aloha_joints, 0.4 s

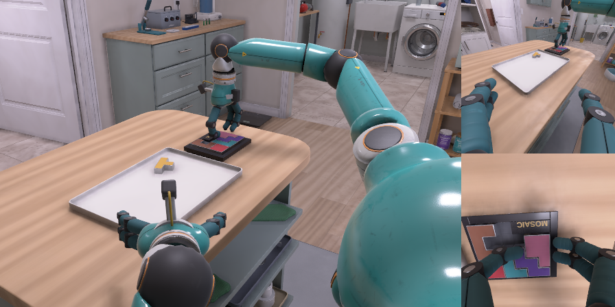R joints 96 106 -64 80 -76 94 -71, 474 -566 23, 1 -1 -100, -32 -95 0, 41, tips 0 -30 129, 12 29 131, -12 28 131. L joints 70 44 -20 142 60 -67 110, 419 -36 96, 36 -87 -34, -93 -38 -2, 126, tips 0 75 145, 12 -74 147, -12 -74 147. Torso joints 354. Base. Camera 216 456 461, 20 -88 -43, -97 -23 1
[1.223, 0.761, -0.342, 2.475, 1.051, -1.169, 1.918, 1.00, 0.000, 0.075, 0.145, 0.012, -0.074, 0.147, -0.012, -0.074, 0.147, 1.684, 1.846, -1.121, 1.394, -1.335, 1.635, -1.237, 0.33, 0.000, -0.030, 0.129, 0.012, 0.029, 0.131, -0.012, 0.028, 0.131, 0.354, 0.000, 0.000, 0.000]

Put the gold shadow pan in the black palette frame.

[1.223, 0.761, -0.341, 2.474, 1.052, -1.168, 1.918, 1.00, 0.000, 0.075, 0.145, 0.012, -0.074, 0.147, -0.012, -0.074, 0.147, 1.726, 1.817, -1.072, 1.398, -1.356, 1.710, -1.361, 0.33, 0.000, -0.030, 0.129, 0.012, 0.029, 0.131, -0.012, 0.029, 0.131, 0.354, 0.000, 0.000, 0.000]
